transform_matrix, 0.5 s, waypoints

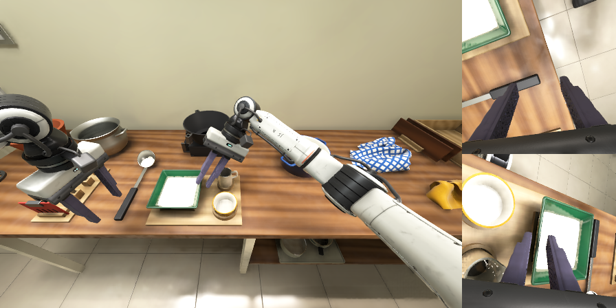R 464 87 89, -34 51 -79, 0 84 55, 24. L 369 337 111, 1 5 -100, -98 20 0, 65. Base. Head 0 42. Camera 154 0 488, 74 0 -67, 0 -100 0
right matrix: -0.941 -0.001 -0.339 0.464 -0.185 0.838 0.513 0.087 0.284 0.546 -0.788 0.089; gripper: 0.024
left matrix: -0.197 -0.980 0.007 0.369 -0.979 0.198 0.048 0.337 -0.048 0.003 -0.999 0.111; gripper: 0.065
base: 0.000 0.000 0.000
head: 0.000 0.734

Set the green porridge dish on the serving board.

right matrix: -0.940 -0.001 -0.340 0.429 -0.187 0.838 0.513 0.039 0.285 0.546 -0.788 0.150
left matrix: -0.197 -0.980 0.007 0.369 -0.979 0.197 0.048 0.337 -0.049 0.003 -0.999 0.111
